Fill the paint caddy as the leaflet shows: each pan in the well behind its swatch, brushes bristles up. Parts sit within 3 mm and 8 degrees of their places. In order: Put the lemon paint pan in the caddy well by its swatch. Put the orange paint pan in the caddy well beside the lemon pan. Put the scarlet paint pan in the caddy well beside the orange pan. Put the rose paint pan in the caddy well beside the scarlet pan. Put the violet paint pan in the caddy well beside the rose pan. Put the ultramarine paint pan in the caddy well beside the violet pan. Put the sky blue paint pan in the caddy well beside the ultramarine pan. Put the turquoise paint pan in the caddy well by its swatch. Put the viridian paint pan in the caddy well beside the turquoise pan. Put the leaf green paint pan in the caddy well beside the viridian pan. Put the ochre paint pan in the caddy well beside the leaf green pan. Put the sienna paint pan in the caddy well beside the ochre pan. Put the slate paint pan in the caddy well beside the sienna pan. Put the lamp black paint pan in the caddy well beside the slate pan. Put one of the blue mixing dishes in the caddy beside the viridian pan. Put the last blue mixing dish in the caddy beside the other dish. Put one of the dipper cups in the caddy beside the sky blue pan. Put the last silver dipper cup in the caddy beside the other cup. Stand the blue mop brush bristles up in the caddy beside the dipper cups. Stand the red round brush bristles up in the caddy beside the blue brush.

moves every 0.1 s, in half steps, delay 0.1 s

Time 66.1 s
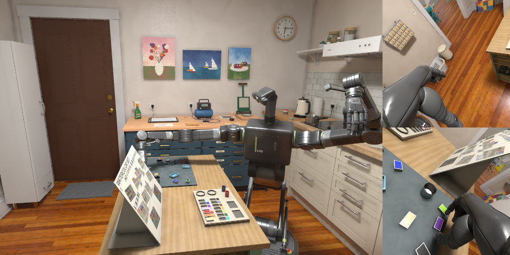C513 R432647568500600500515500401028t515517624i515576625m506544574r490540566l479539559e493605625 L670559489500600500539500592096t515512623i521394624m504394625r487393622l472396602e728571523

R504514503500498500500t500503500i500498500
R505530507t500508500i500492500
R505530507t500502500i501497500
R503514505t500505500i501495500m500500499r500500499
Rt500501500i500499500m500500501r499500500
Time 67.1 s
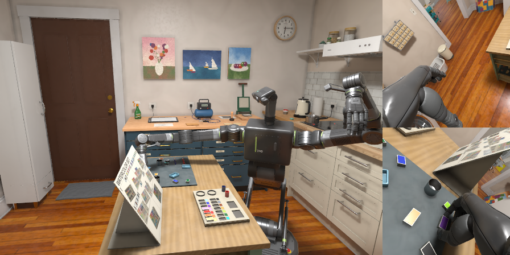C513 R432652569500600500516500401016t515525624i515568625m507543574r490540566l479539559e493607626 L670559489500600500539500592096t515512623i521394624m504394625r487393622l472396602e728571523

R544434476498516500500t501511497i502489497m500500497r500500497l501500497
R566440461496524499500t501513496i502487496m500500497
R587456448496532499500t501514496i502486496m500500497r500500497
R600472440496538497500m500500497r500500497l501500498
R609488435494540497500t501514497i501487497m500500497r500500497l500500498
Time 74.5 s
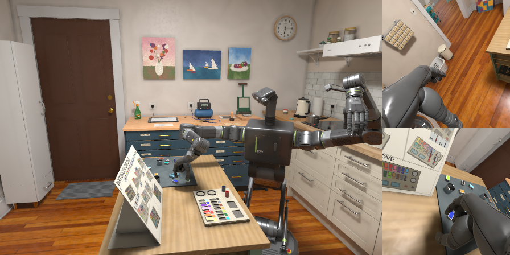C513 R487639542499600498412500548028t515517624i515577625m506544574r490540566l478539560e495591607 L670559489500600500539500592096t515512623i521394624m504394625r487393622l472396602e727571523

R462538567502524498500e495490546
R478542537502514500500
R492524513
R499514506
R502500502500500500500
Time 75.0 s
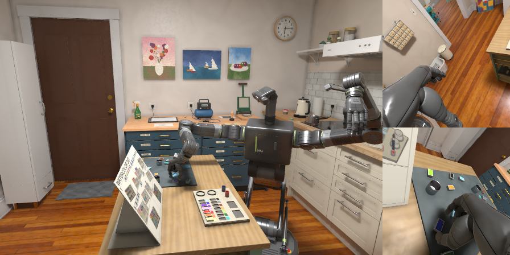C513 R479647555500600500422500563028t515517624i515577625m506544574r490540566l478539560e494589617 L670559489500600500539500592096t515512623i521394624m504394625r487393622l472396602e728571523

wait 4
R502496500
hold
hold
R502516500t500505500i499495500
R504530501t500511500i499490500
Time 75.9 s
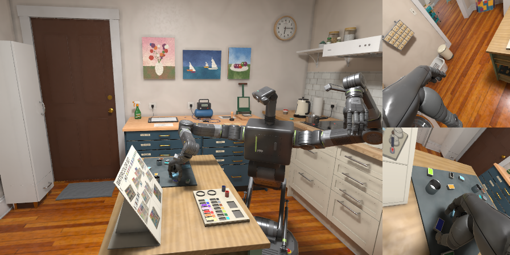C513 R479647555500600500422500563028t515517624i515577625m506544574r490540566l478539560e494589617 L670559489500600500539500592096t515512623i521394624m504394625r487393622l472396602e728571523

R504530501t500501500i500497500
R502514500498500500500t501505499i501495499m500500499r500501499l501500499
Rt500501500i500498500m500500501r500501500l501500500
R502498502t500503500i500496500
Rt500502501r500500501
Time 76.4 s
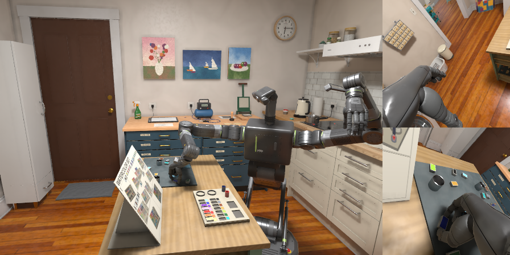C513 R480652555500600500422500563017t515524624i515570625m506543574r490540566l479539559e493591616 L670559489500600500539500592096t515512623i521394624m504394625r487393622l472396602e728571523

R502494500t500499500i499500500
R505472493500498500500t500505499i500495499m500500499r500500499l500500499
R513448482500492502500t500511497i501490497m500500497r500500497l500500498
R531434456497480504500t501515496i502486496l500500497e506470473
R549440430495468503500i502487497m500500497r500500497e513456455
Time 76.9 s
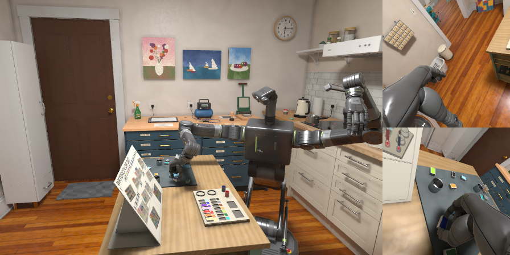C513 R481646553500600499420500560014t515526624i515567625m506543572r490540564l479539558e494590616 L670559489500600500539500592096t515512623i521394624m504394625r487393622l472396602e728571523

R560458412495462505500m500500497r500500497l501501497e520454436
R563472404495460505500m500500497r500500497
R564490406495458505500t501512497m500500497r500500497l501501498
R562496406493458505500m500500497r500500497l500500498
R563498404493456505500e526488435
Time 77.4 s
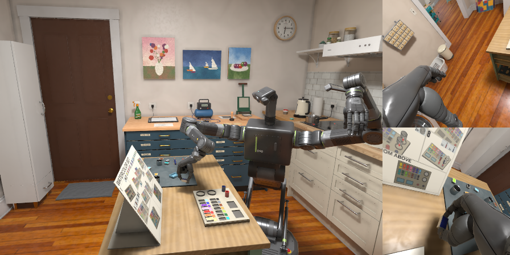C513 R495639532496600495405498533013t515527624i516567625m506543568r490540560l479540554e498582602 L670559489500600500539500592096t515512623i521394624m504394625r487393622l472396602e728571523

R563498404493456507500m500500497r500501497l500500498
R563500404493456507500
R563502404491458505500
R560514410493460505500t502512497m500501498r499501499l500501499
R554528419493464505500
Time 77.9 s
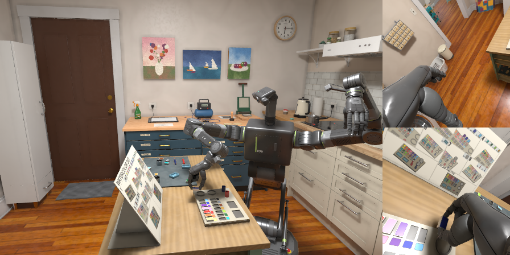C513 R509639508495599489400494498013t515527624i516567625m506543565r490541557l479540552e504580587 L670559489500600500539500592096t515512623i521394624m504394625r487393622l472396602e728571523

R537540443495474503500
R519542468496486501500m500501499r500501499l500501499
R505528491
R502514500498498500500
R499500504
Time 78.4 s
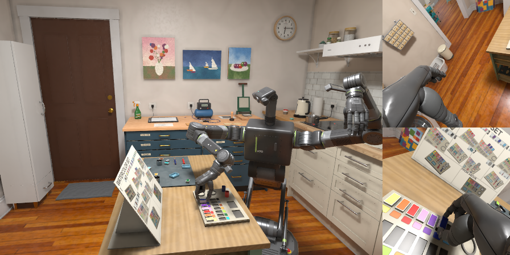C513 R516647498494599485402492483014t516527624i516567625m506545562r490542556l478542551e508585578 L670559488500600500539500592096t515512623i521394624m504394625r487393622l472396602e728571523

R499498504
hold
hold
hold
R498498502
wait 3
R499502506496502499500
R501508508494502499500
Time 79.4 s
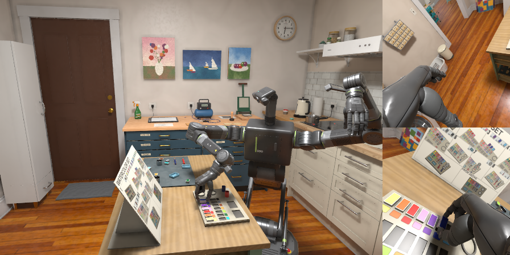C513 R516648498494599485402492483014t516527624i516567625m506545562r490542556l478542551e508585579 L670559489500600500539500592096t515512623i521394624m504394625r487393622l472396602e728571523

R501510506
R501508504
R501504504
R503502507500500498500
R499500506501500490500
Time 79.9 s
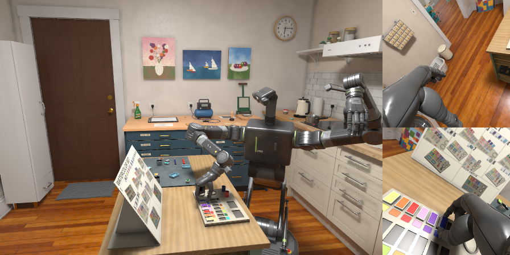C513 R516650498495598483402492484014t516527624i516567625m506545562r490542556l478542551e507586579 L670559489500600500539500592096t515512623i521394624m504394625r487393622l472396602e728571523

R497500504504500484500
R496502497518502488500
R499504494529502498500
R501502494526500502500
hold
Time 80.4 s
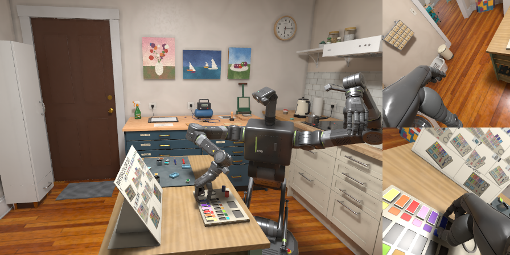C513 R516650498501600492401500484014t516527624i516567625m506545562r490542556l478542551e509587577 L670559489500600500539500592096t515512623i521394624m504394625r487393622l472396602e728571523

hold
hold
hold
Rt500506499i500494499
Rt499500500i500499500
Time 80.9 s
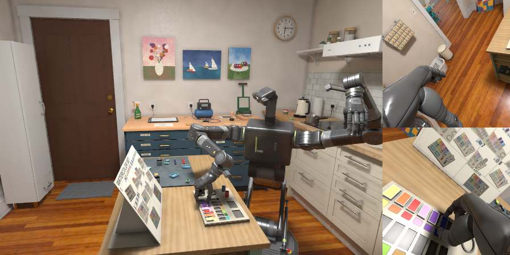C513 R516650498500600498401500484014t516527624i516567625m506545562r490542556l478542551e510587575 L670559489500600500539500592096t515512623i521394624m504394625r487393622l472396602e728571523

Rt500499500i500501500
Rt500498500i500502500
R500498502i500502500
R500496502t500497500i500503500
R500494502t500493500i500508500m500499504r500500503l500499503
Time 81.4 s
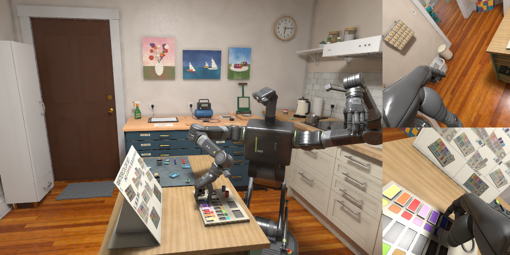C513 R516650498500600498401500484018t516525624i515569625m506545562r490542556l478542551e510586575 L670559489500600500539500592096t515512623i521394624m504394625r487393622l472396602e728571523

R497486504i500508500m500498507r500499503
R492466511500498500500i500505500m500499508r500498507l501498506
R483448522500494500500i500501500m500500506r500500504l500499503e485470530
R460442549500486500500m500500505r500499503
R440452576500480500500r500500502l500500502
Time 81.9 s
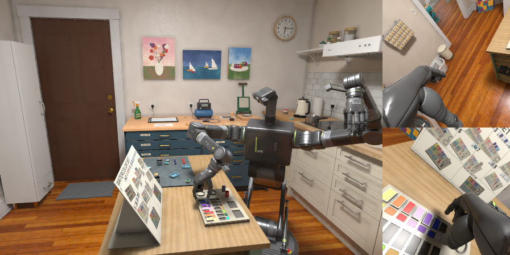C513 R514644501500600498402500482027t515518624i515577625m506544571r490541562l478540556e509584578 L670559488500600500539500592096t515512623i521394624m504394625r487393622l472396602e728571523

R425470594500474500500
R421486599500472500500r500500502
R419496599500470500500r500500502l501500502e454516637
R421498599500472500500
R421498599502470500500
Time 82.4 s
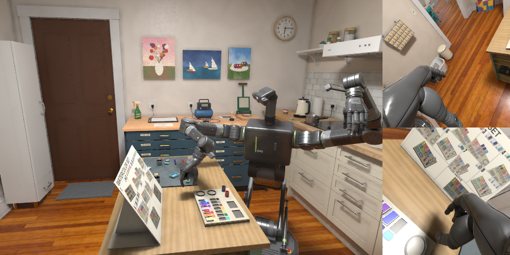C513 R497639522500600498408500461027t515518624i515577625m506543574r490541565l479540559e496583605 L670559489500600500539500592096t515512623i521394624m504394625r487393622l472396602e728571523

R421500599502470500500r500500501l500499501
R421500599500472500500
R420498601500472500500
R423498600500472500500
R423498600502470500500
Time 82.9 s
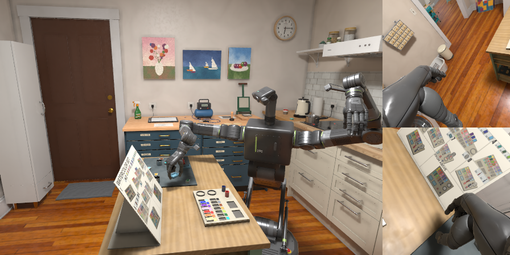C513 R478639545501600499420500440027t515518624i515577625m506543574r490541566l479539560e494593638 L670559489500600500539500592096t515512623i521394624m504394625r487393622l472396602e728571523

R423498600500470500500
R421498597500470500500e532544582
R421498599500470502500e532542569
R423498598502470502500e527538552
R423496598502470500500e522528540
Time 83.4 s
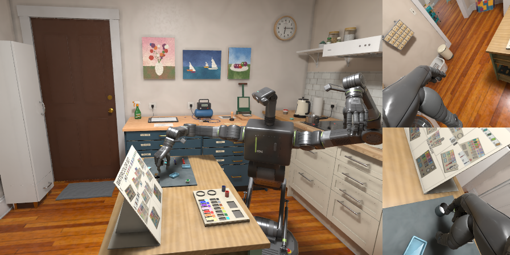C513 R459639568501600499436500423027t515518624i515577625m506543574r490541566l479539560e500603659 L670559489500600500539500592096t515512623i521394624m504394625r487393622l472396602e727571522

R423498598502470500500e516522527
R421498599500470500500
R423502598500472502500
R426512592500472502500
R435526581502476502500
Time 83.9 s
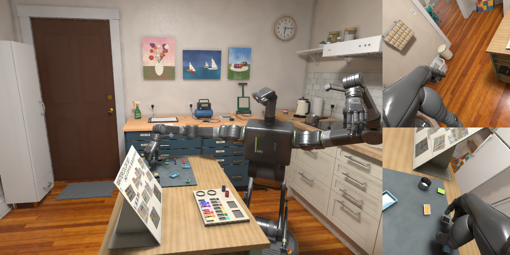C513 R441639592501600499456500410027t515518624i515577625m506543574r490541566l479539560e504608666 L670559489500600500539500592096t515512623i521394624m504394625r487393622l472396602e727571523

R455536558502482502500
R477540531502490502500
R492526511
hold
hold
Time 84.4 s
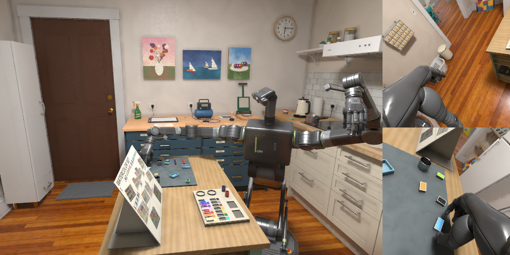C513 R432647602500600500466500406027t515518624i515577625m506543574r490541566l479539560e503607665 L670559489500600500539500592096t515512623i521394624m504394625r487393622l472396602e727571523

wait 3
R504498499
hold
R504496499
R502496498
hold
hold
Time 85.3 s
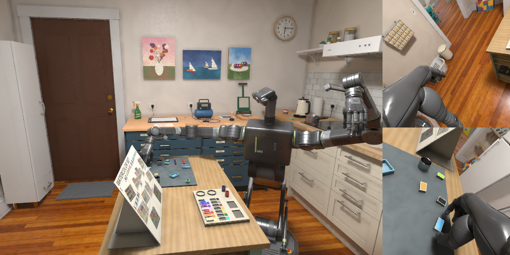C513 R433647601500600500466500406027t515518624i515577625m506543574r490541566l479539560e504607665 L670559489500600500539500592096t515512623i521394624m504394625r487393622l472396602e727571523

R502514500t500505500i500495500
R504530503t500510500i500489500
R504530503500500498500t500503500i500497500l500500499
Rt500507499i500493499m500500498r500500498l500501498
R500500500t499501500i499497500m500500501r500499500l501500500
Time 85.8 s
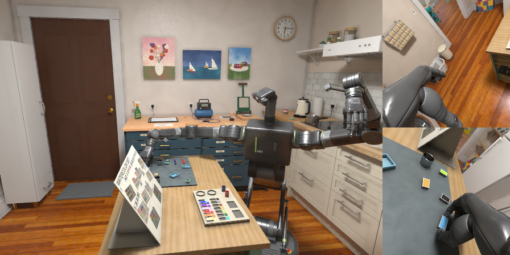C513 R433652602501600500466500406018t516524624i516570625m506543574r490541566l478539559e504607665 L670559489500600500539500592096t515512623i521394624m504394625r487393622l472396602e727571522

R502498500t499502500
Ri500499500m500500501r500500501
R504494499t501506499i501494498m500501498r500501498l500501499
R507472493t502511497i502488496m500500497r500500497l500500497e500504498
R515448484500504500500t502512497m500500497r500500497e502506500
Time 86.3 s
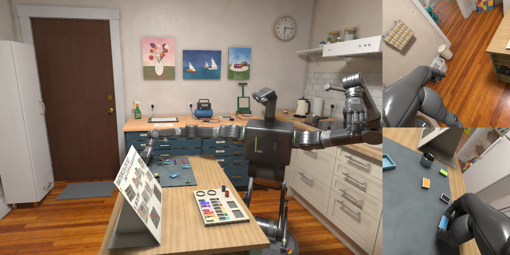C513 R433652602501600500466500406015t515526624i515567625m506544573r490540565l479539559e504607665 L670559489500600500539500592096t515512623i521394624m504394625r487393622l472396602e727571523

R534434461498512502500t501513497i502488497m500500497r500500497l501500497
R556440437498520500500m500500497r500500497
R571456417498526500500m500500497r500500497l501501498
R578474408496528499500m500500497r500500497l500500498
R580488407494528499500
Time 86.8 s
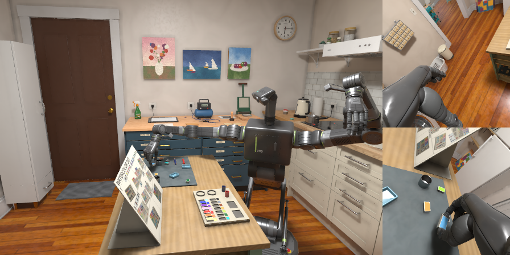C513 R443640589500600499453499412013t515527624i516566625m506543568r490540561l479540555e505608667 L670559489500600500539500592096t515512623i521394624m504394625r487393622l472396602e728571523

R580494407494528499500m500500497r500501497l500500498e492492487
R580496407494528499500e485488476
R583496405494530499500m500500497l500501498e479482465
R583498405494530499500
R580498409494530497500i501488497m500501498r499501499l500501499
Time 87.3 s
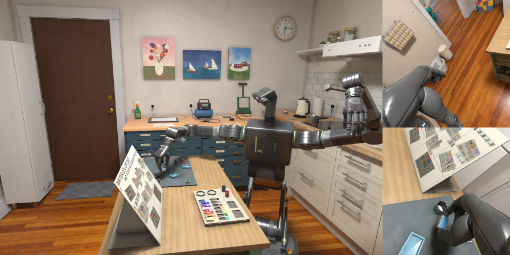C513 R462639567500600494434495425013t515527624i516566625m506544564r491541557l479540552e502605663 L670559489500600500539500592096t515512623i521394624m504394625r487393622l472396602e727571523

R580498409494530497500
R580498409496530499500
R581498407496530499500m500501500r500501499l500501499
R581496407496528499500e474450387
R581496407494528499500e484446378
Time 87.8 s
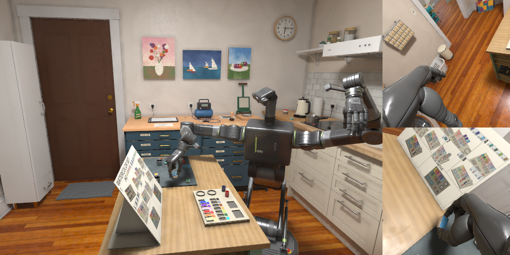C513 R481639544499600491418494443014t515527624i515566625m506545563r490542556l478541551e495596645 L670559489500600500539500592096t515512623i521394624m504394625r487393622l472396602e727571523

R580496409494530499500
R580498409494530499500
R580498409496530499500
R580498409496530499500e527468358
R580502409494528499500e539476360
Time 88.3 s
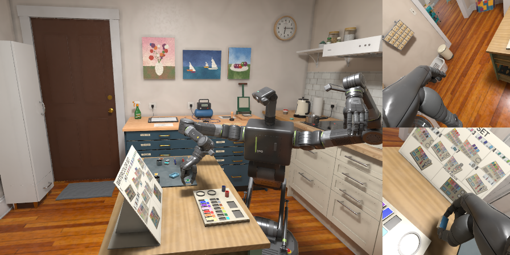C513 R500639522497599488407493464014t515527624i515566625m506545563r490542556l478542551e494586614 L670559489500600500539500592096t515512623i521394624m504394625r487393622l472396602e727571523

R573514416494526499500e545486373
R565528427496524499500
R544540452498516500500
R524540475498508500500
R507526493
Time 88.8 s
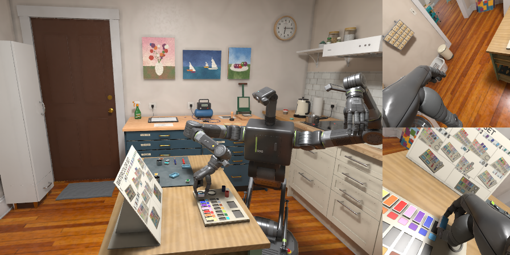C513 R515645505495599486402492482014t515527624i515566625m506545563r490542556l478542551e504584586 L670559488500600500539500592096t515512623i521394624m504394625r487393622l472396602e728571523

hold
hold
R500498502
hold
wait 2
R497498504
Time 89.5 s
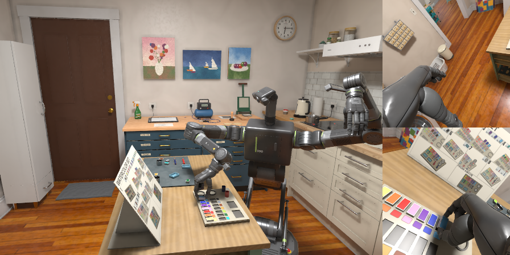C513 R515648504495599485402492482014t515527624i515566625m506545563r490542556l478542551e505586584 L670559489500600500539500592096t515512623i521394624m504394625r487393622l472396602e728571523

R497498506500502500500
hold
hold
hold
R502504500496500499500
R502508500494502499500
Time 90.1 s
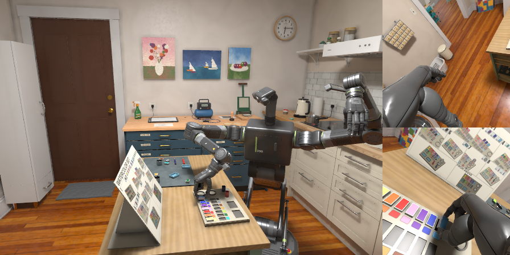C513 R515648505495599485402492483014t515527624i515566625m506545563r490542556l478542551e504586584 L670559489500600500539500592096t515512623i521394624m504394625r487393622l472396602e728571523

R502510502
R500506502
R501504504
R503502507500500498500
R501500506501500492500
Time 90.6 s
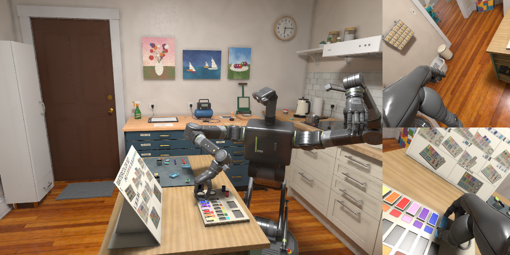C513 R515650504495598483402492484014t515527624i515566625m506545563r490542556l478542551e504587584 L670559489500600500539500592096t515512623i521394624m504394625r487393622l472396602e728571523

R495500503504500484500
R494502497518502488500
R497502493529500498500e524490463
R501500494526500504500
R502500498
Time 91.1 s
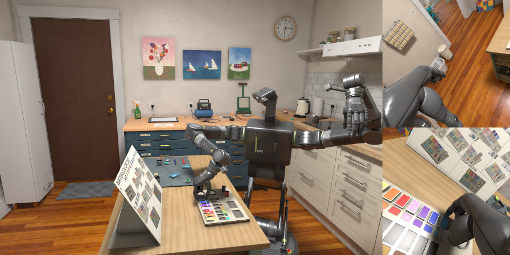C513 R515650504501600495401500484014t515527624i515567625m506545563r490542556l478542551e505587582 L670559489500600500539500592096t515512623i521394624m504394625r487393622l472396602e728571523

hold
hold
R500498502t500509498i501491498r500501500
R500498502t500503499i500497499r500501500
Rt500499500i500501500r500499500
Rt500499500i500501500r500499500
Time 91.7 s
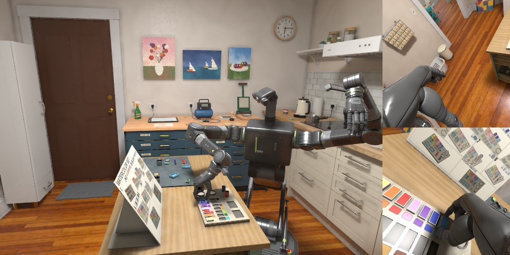C513 R515650504500600498401500484015t515526624i515567625m506545563r490543556l478542551e507586580 L670559489500600500539500592096t515512623i521394624m504394625r487393622l472396602e727571523

Rt500498500i500502500
Rt500498500i500503500
R500494502t500494500i500506500m500499502r500500501l500499501
R499486504t500493500i500508500m500499505r500499502l500499503
R495460507m500500506r500499506l500499503
